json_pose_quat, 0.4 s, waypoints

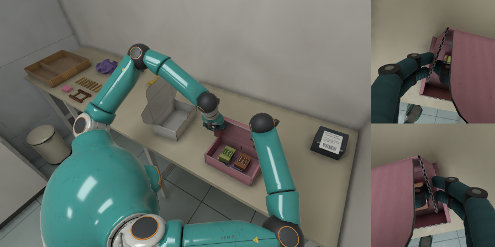R 593 -147 172, 38 13 -92, 17 -98 -7, 0, tips 0 -7 145, 12 5 146, -12 9 146. L 514 47 176, 34 18 -92, 52 -85 2, 0, tips 0 6 145, 12 -6 146, -12 -12 145. Base. Camera 109 -436 855, 33 62 -71, 83 -55 -10
{"right": {"position": [0.593, -0.147, 0.172], "rotation": [0.049, -0.976, -0.077, -0.199], "gripper": 0.000, "thumb": [0.000, -0.007, 0.145], "index": [0.012, 0.005, 0.146], "middle": [-0.012, 0.009, 0.146]}, "left": {"position": [0.514, 0.047, 0.176], "rotation": [0.043, -0.944, -0.268, -0.191], "gripper": 0.000, "thumb": [0.000, 0.006, 0.145], "index": [0.012, -0.006, 0.146], "middle": [-0.012, -0.012, 0.145]}, "base": [0.000, 0.000, 0.000]}

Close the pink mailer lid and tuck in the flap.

{"right": {"position": [0.577, -0.145, 0.162], "rotation": [0.091, -0.957, 0.021, -0.274], "thumb": [0.000, 0.014, 0.133], "index": [0.012, -0.008, 0.138], "middle": [-0.012, -0.010, 0.137]}, "left": {"position": [0.511, 0.033, 0.172], "rotation": [0.025, -0.890, -0.382, -0.249], "thumb": [0.000, -0.014, 0.132], "index": [0.012, 0.009, 0.138], "middle": [-0.012, 0.006, 0.138]}}
